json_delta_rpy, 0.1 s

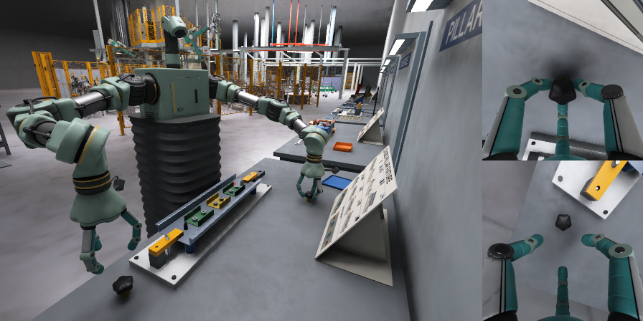R 481 -539 144, 0 1 -100, 98 19 0, 69, tips 0 -43 147, 37 21 147, -37 22 146. L 631 192 34, 0 0 -100, 87 -50 0, 37, tips 0 27 147, 23 -14 147, -23 -13 146. Base. Camera 951 -680 492, -59 74 -33, 78 62 1

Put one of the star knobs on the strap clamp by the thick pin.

{"right": {"grip": 0.48}, "left": {"grip": 0.16}}
